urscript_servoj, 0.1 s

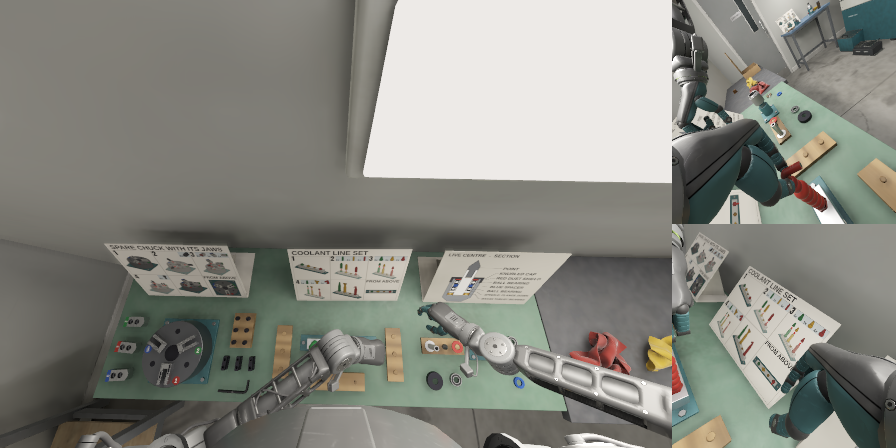R joints -33 85 -42 123 126 15 -64, 190 -290 1024, -10 19 -98, 88 47 0, 18, tips 15 24 124, 15 70 125, 7 43 74, -10 40 66. L joints -22 12 -55 109 16 -61 -50, 97 -101 1003, -1 1 -100, 13 99 1, 0, tips 15 -36 124, 17 -55 125, 6 -45 63, -10 -43 56. Torso joints 679. Base. Head 0 69. Camera 216 0 1817, 36 0 -93, 0 -100 0
servoj([-0.5798, 1.4906, -0.7257, 2.1462, 2.2058, 0.2592, -1.1141]) # right
rq_move(207) # right
set_thumb([0.015, 0.024, 0.124]) # right
set_index([0.015, 0.070, 0.125]) # right
set_middle([0.007, 0.043, 0.074]) # right
set_ring([-0.010, 0.040, 0.066]) # right
servoj([-0.3908, 0.2069, -0.9545, 1.9104, 0.2789, -1.0705, -0.8661]) # left
rq_move(255) # left
set_thumb([0.015, -0.036, 0.124]) # left
set_index([0.017, -0.055, 0.125]) # left
set_middle([0.006, -0.045, 0.063]) # left
set_ring([-0.010, -0.043, 0.056]) # left
set_torso([0.679])
set_base([0.000, 0.000, 0.0000])
set_head([-0.0011, 1.1985])

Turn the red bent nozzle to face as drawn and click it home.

servoj([-0.5795, 1.4914, -0.7257, 2.1470, 2.2066, 0.2600, -1.1144]) # right
rq_move(208) # right
set_middle([0.007, 0.043, 0.075]) # right
servoj([-0.4568, 0.2114, -0.9480, 1.9314, 0.1457, -0.9740, -0.7016]) # left
set_thumb([0.020, -0.061, 0.113]) # left
set_index([0.021, -0.030, 0.112]) # left
set_middle([0.006, -0.045, 0.062]) # left
set_base([0.000, 0.000, -0.0001])
set_head([-0.0036, 1.1969])
